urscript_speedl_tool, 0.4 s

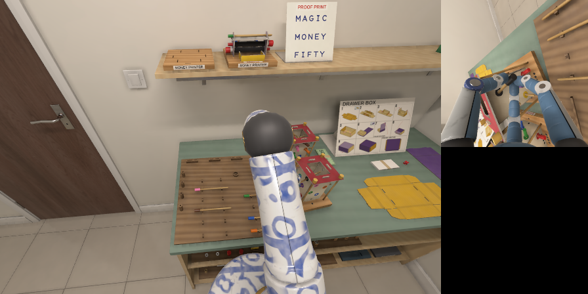R 289 618 448, 62 71 -33, -39 64 66, 5, tips 0 -20 146, 6 3 146, -5 2 145. Base. Head -2 43. Camera 1563, 0 68 73, 100 0 0

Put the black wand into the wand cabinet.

speedl(in_tool([-0.025, 0.002, 0.010, 0.00, 0.00, 0.00]), a=5)
rq_move(248)
set_thumb([0.000, 0.000, 0.000])
set_index([0.000, 0.000, 0.000])
set_middle([0.000, 0.000, 0.000])
set_base([0.000, 0.000, 0.000])
set_head([0.00, 0.00])
